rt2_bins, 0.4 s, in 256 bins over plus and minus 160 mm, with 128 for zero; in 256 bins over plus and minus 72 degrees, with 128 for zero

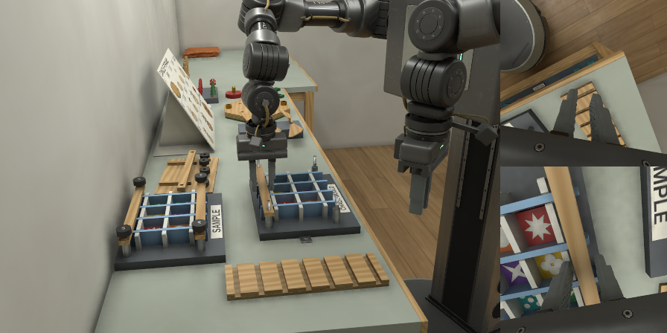R 548 -72 824, 0 0 -100, 94 -34 0, 29. L 440 310 922, 0 0 -100, 86 50 0, 17. Base. Camera 982 857 1304, -37 -85 -39, -91 41 -4

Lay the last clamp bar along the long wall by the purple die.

0 137 113 145 128 128 128 188 128 128 128 128 128 128 215 128 128 128
